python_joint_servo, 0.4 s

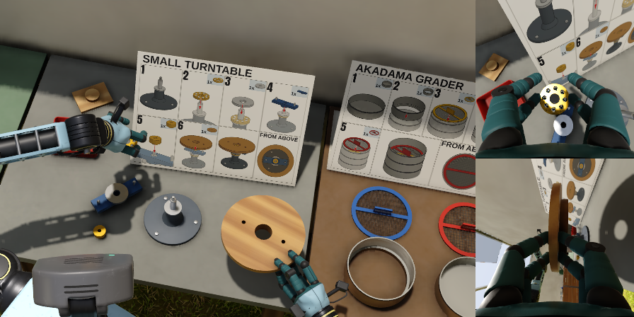R joints -4 29 6 102 122 -63 97, 482 -185 125, 44 89 11, 4 10 -99, 5, tips 19 -11 131, 19 10 130, -19 10 130, -19 -11 131. L joints 85 71 -82 116 -117 63 -46, 562 276 158, 64 -7 -77, -12 -99 -1, 37, tips 19 27 131, 19 -26 131, -19 -30 132, -19 30 132. Torso joints 650. Base. Camera -275 -353 1717, 50 21 -84, 49 -87 8
right.servo_j([-0.078, 0.501, 0.110, 1.784, 2.123, -1.097, 1.700])
right.gripper.move(0.005)
right.move_thumb(0.019, -0.011, 0.131)
right.move_index(0.019, 0.010, 0.130)
right.move_middle(-0.019, 0.010, 0.130)
right.move_ring(-0.019, -0.011, 0.131)
left.servo_j([1.484, 1.244, -1.438, 2.031, -2.040, 1.097, -0.806])
left.gripper.move(0.037)
left.move_thumb(0.019, 0.027, 0.131)
left.move_index(0.019, -0.026, 0.131)
left.move_middle(-0.019, -0.030, 0.132)
left.move_ring(-0.019, 0.030, 0.132)
torso.move(0.650)
base.move(0.000, 0.000, 0.000)

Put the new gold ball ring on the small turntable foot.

right.servo_j([-0.078, 0.496, 0.112, 1.783, 2.128, -1.099, 1.694])
right.gripper.move(0.000)
right.move_thumb(0.019, 0.020, 0.112)
right.move_index(0.018, -0.031, 0.098)
right.move_middle(-0.020, -0.032, 0.095)
right.move_ring(-0.019, 0.035, 0.078)
left.servo_j([1.475, 1.077, -1.434, 2.183, -2.075, 1.153, -0.722])
left.move_index(0.019, -0.027, 0.131)
left.move_middle(-0.019, -0.009, 0.126)
left.move_ring(-0.019, 0.009, 0.126)
